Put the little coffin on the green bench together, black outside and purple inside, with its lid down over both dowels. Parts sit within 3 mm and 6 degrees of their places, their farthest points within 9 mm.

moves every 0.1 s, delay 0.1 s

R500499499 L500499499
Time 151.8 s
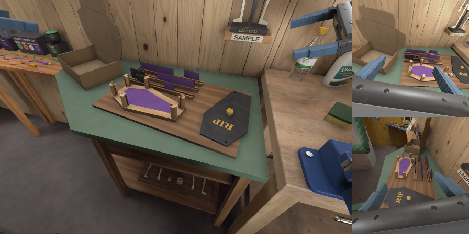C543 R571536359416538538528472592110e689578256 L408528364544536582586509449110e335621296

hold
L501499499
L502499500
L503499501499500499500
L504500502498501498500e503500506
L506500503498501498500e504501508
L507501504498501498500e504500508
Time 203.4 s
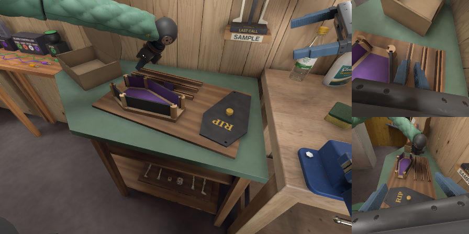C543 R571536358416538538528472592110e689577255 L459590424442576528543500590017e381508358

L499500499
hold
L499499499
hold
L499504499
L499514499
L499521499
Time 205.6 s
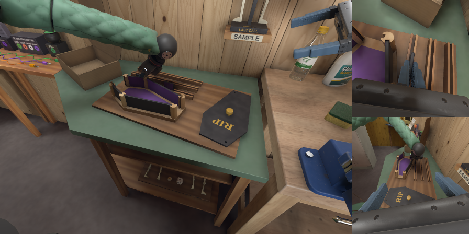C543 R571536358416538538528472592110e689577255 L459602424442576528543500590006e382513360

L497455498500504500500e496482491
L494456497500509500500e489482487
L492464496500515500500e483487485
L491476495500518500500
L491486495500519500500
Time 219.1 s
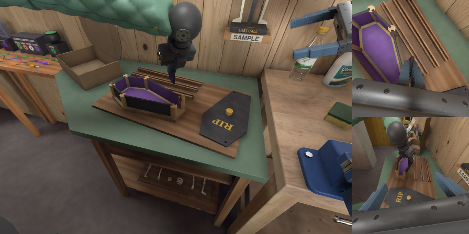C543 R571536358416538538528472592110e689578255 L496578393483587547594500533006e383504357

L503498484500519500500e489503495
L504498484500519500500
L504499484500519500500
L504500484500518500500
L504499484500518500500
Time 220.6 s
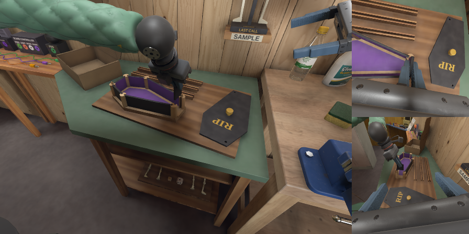C543 R571536358416538538528472592110e689577256 L503581372525587543586500450006e365512349

hold
hold
L499503498
L500507498500501501500
L500508499
L499505500500500500500
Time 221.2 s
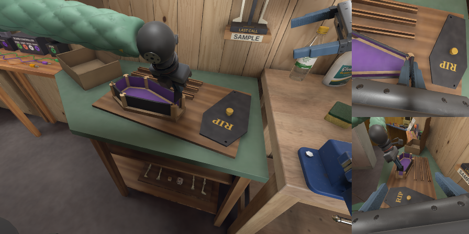C543 R571536358416538538528472592110e689577256 L503583372525587543586500449006e365513350

L498505499
L498506499
L499511499
L499516499e504508506
L499521499e505510507
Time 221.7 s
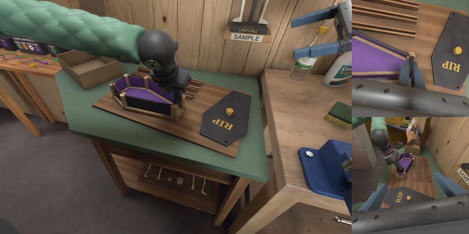C543 R571536358416538538528472592110e689577256 L503587372525587543586500449006e366516351

L499522499e505513508
L499519499e504513507
L499513499e503509505
L499506499
hold
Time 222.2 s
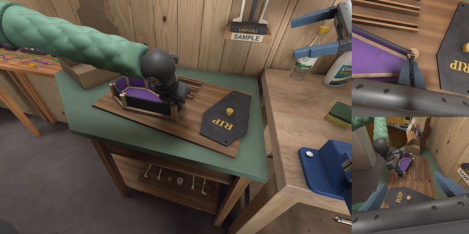C543 R571536358416538538528472592110e689577255 L503598372525587543586500449006e367520354

hold
hold
L499500499499500500518
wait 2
L499500500500500500500
hold
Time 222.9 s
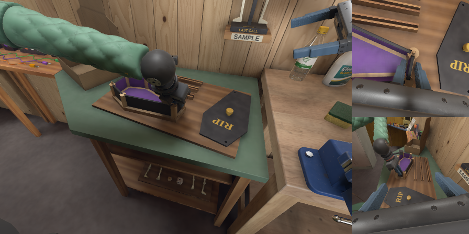C543 R571536358416538538528472592110e689577256 L503598372525587543586500449024e367520354

hold
hold
hold
hold
L499486499
L501473499500500500530
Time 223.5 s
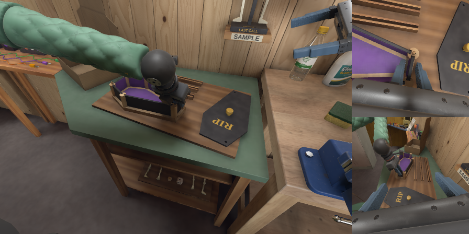C543 R571536358416538538528472592110e689577255 L503598372525587543586500449024e367520354

L514468498502498499500e515483505
L529473498505495497500e534481515
L544483499507492496500e553485526
L552492499508491496500e566488530
L555497498509490496500e574492531
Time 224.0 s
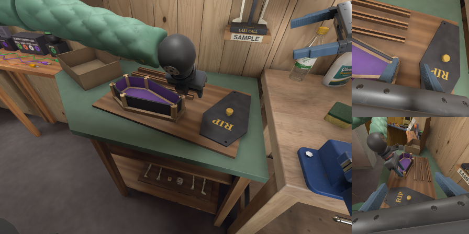C543 R571536358416538538528472592110e689578256 L517586372524583551590500457054e379512359

L555498497509490496500e578495527
L553500497509490497500e577498523
L550504497509491497500e575502518
L541512497508493497500e565509515
L529521498505495498500e549515512
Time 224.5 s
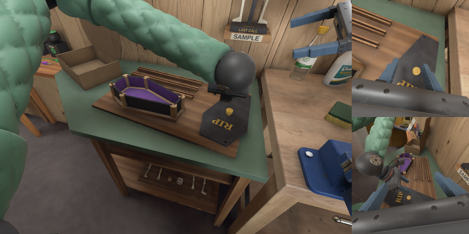C543 R571536358416538537528472592110e688577256 L545587371518572567596500474054e418508371

L513522499
L503518500501499500500
L498509500
hold
hold
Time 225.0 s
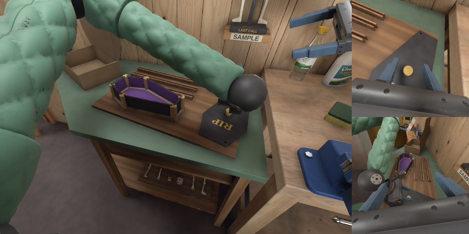C543 R570536358416538537528472592110e688577256 L551597371516570570597500477054e432514374

hold
L499507499
L499515499
L499519499501501499500e506515504
L499518499e505513504
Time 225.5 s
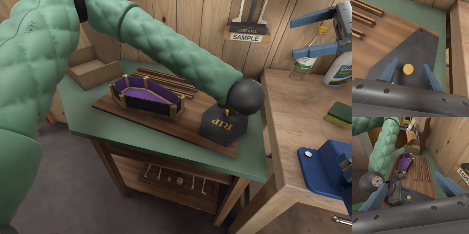C543 R571536358416538538528472592110e688577256 L551601371517569570597500477054e433516375

L498514499500500500500
L498510499
L499505499
L499501499
hold
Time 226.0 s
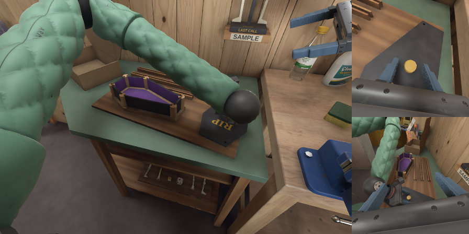C543 R571536358416538538528472592110e688577256 L551607370517569570597500476054e434521377

L499499499500500500460
L499499499500500500460
L499499500500500500460
L499498500500500500463
hold
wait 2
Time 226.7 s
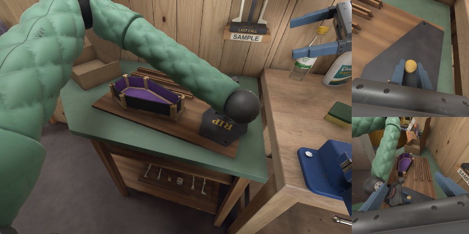C543 R571536358416538538528472592110e688577256 L551608371517569570597500476025e434521377

hold
L499486499
L498473499e494486496
L496460500500502499500e487477492
L492453500501504499500e479475490
L482455503501509500500e460480489
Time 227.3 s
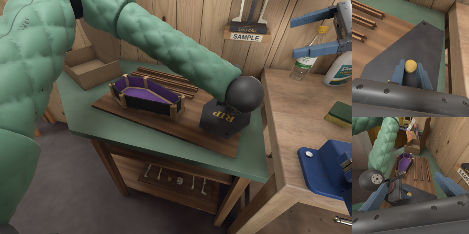C543 R570536358416538538528472592110e688577256 L550596371518569570597500475025e431514374

L474461507500514500500e441486486
L467473510500517500500e432495484
L465484509500518500500e431505483
L466492508500519500500e433512482
L466496508500519500500e435515479
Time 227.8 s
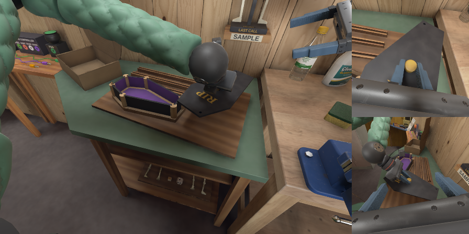C543 R571536358416538538528472592110e689577256 L536581375537569562586500449025e401507366

L465498508500519500500e437515475
L465498508500518499500e440514472
L465498508500518499500e447514471
L464499508500519500500e450510469
L463499508500519501500e455508468
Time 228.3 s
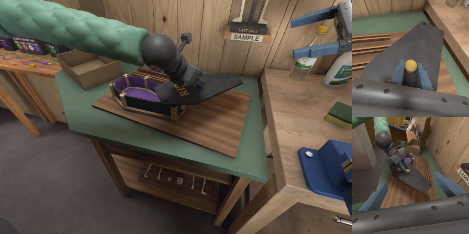C543 R571536358416538538528472592110e689578255 L518581380556569546563500422025e367514352

L464498507500518500500e461507469
L465498508500518500500e467509472
L466498507500518500500e470512475
L467499507501517500500e472526480
L465499506501518500500e473537482
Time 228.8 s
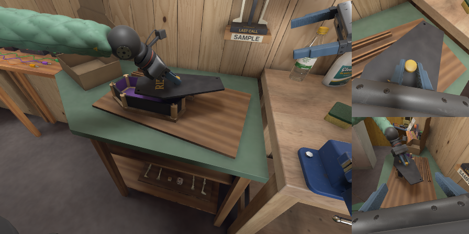C543 R571536358416538538528472592110e689578255 L500581384568569525534500406025e346518335

L464499507500518500500
L464498507500519500500
L464498506500519500500
L465498505501519500500
L467499505501517500500
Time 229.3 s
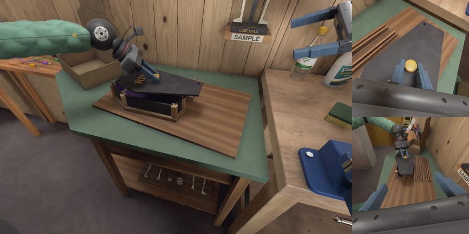C543 R571536358416538538528472592110e689578255 L481581388572569501502500400025e333535325

L471501505500515500500
L480506503500511500500
L490510501500506500500e501503503
L496508500
hold
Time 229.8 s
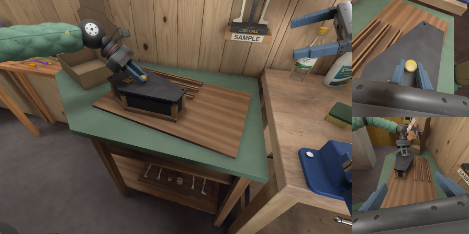C543 R571536358416539538528472592110e690578255 L470585390571569487482500402025e330541321

L500500499
hold
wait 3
L501498498
L502498498
hold
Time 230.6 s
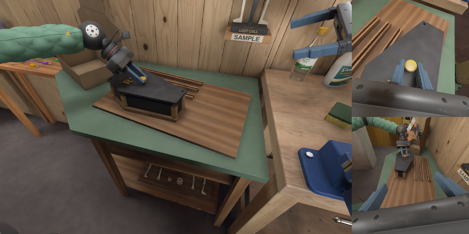C543 R571536358416538538528472592110e689578255 L470585390571569487482500402025e330541321

hold
hold
L499500499
L499503499
L500504499
L500503499
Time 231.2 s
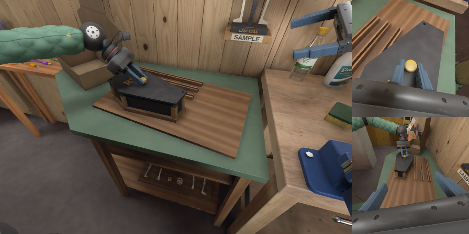C543 R571536358416538538528472592110e689578255 L470587390571569487482500402025e330541321

L500503499
L500504499
L500505499
L501506499
L501506499
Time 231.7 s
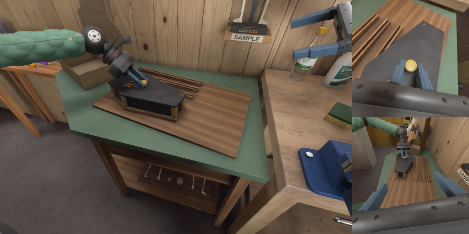C543 R571536358416538538528472592110e689578255 L471589390571569487482500402025e330542322

L502507499
L502507499
hold
hold
L501503499
L500500499500500501525
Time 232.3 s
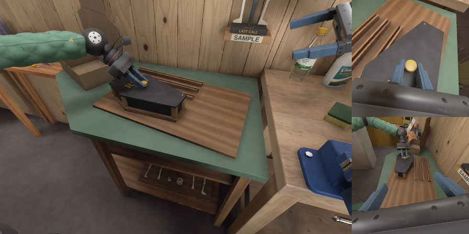C543 R571537359416538538528472592110e689578256 L471590391572569487482500402025e330543323

hold
L500499499
L500498498
hold
hold
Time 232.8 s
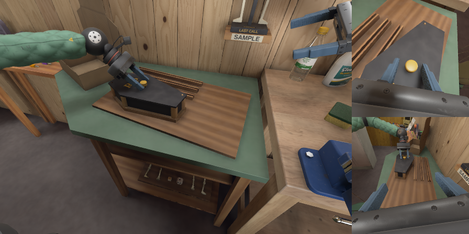C543 R571536358416539537528472592110e689578255 L471590390571569487482500402050e330542322

hold
hold
L500486499
L499472499e504489503
L493459500
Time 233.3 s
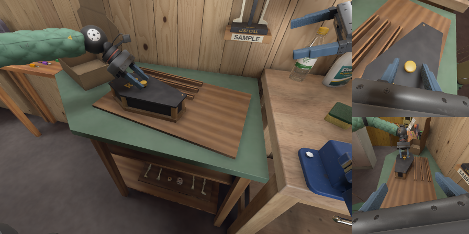C543 R571536358416539537528472592110e689578255 L470586390571569487482500402050e330542321

L485455502
L473454504
L464460506
L463466506
L467472505e494496489
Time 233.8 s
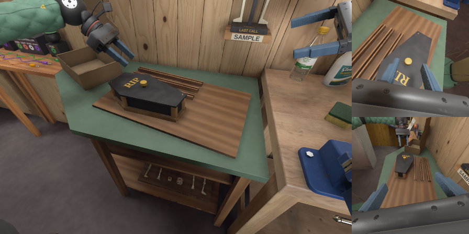C543 R571536358416538538528472592110e689578256 L460567392571569487482500402050e327538315

L476480504e498495495
L484485503e499498498
L493492501
L498497499
hold
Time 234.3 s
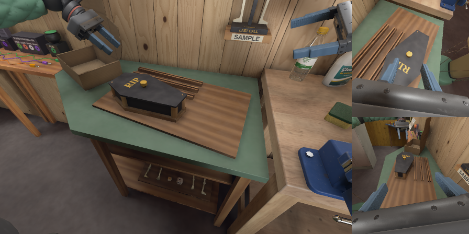C543 R571536358416539538528472592110e690578256 L448557394571569487482500402050e324538310

hold
hold
hold
hold
hold
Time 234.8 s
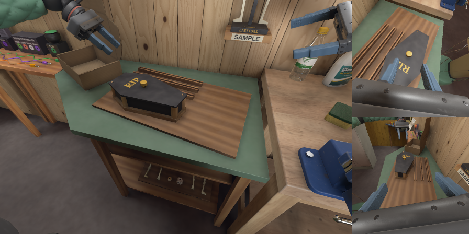C543 R571536358416539538528472592110e690578256 L448557394571569487482500402050e324538310

hold
hold
hold
hold
hold
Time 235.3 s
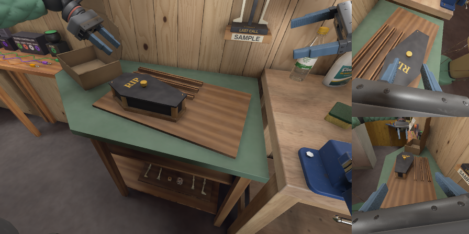C543 R571536358416539538528472592110e690578256 L448557394571569487482500402050e324538310

done
